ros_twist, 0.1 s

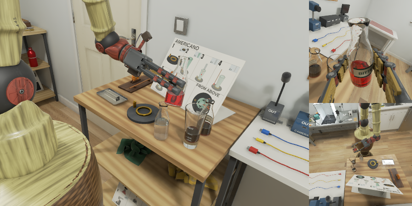R 436 -171 253, 17 -93 -32, -87 -30 40, 54. Base. Camera -89 -467 535, 70 51 -50, 61 -79 6

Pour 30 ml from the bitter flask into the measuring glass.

twist: {linear: {x: 0.202, y: 0.084, z: 0.023}, angular: {x: 0.07, y: -0.52, z: 0.01}}
gripper: {position: 0.045}
cmd_vel: {linear: {x: 0.000, y: 0.000}, angular: {z: 0.00}}
